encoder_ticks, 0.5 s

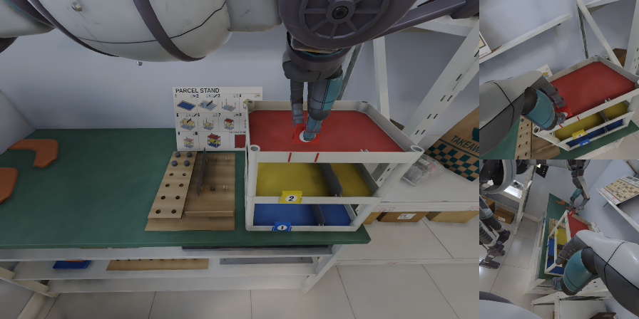R joints 7 74 59 113 122 -107 -41, 401 -528 402, 0 0 -100, 34 94 0, 33, tips 21 31 153, 29 85 155, 6 85 154. L joints 136 21 -81 128 73 -95 109, 516 -136 404, 5 -17 -98, -100 1 -5, 4, tips 21 -44 153, 34 -67 154, 9 -69 154. Torso joints 450. Base. Head -1 42. Camera 214 -2 593, 74 -1 -67, -2 -100 0
2133,2890,2718,3337,3438,830,1583,33,21,31,153,29,85,155,6,85,154,3590,2291,1127,3506,2884,970,3287,4,21,-44,153,34,-67,154,9,-69,154,450,0,0,2048,2037,2526

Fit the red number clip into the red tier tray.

2134,2889,2719,3337,3439,831,1582,33,21,31,153,29,85,154,6,85,154,3589,2283,1127,3504,2881,969,3293,0,24,-65,146,32,-57,150,8,-59,149,450,0,0,2048,2039,2526
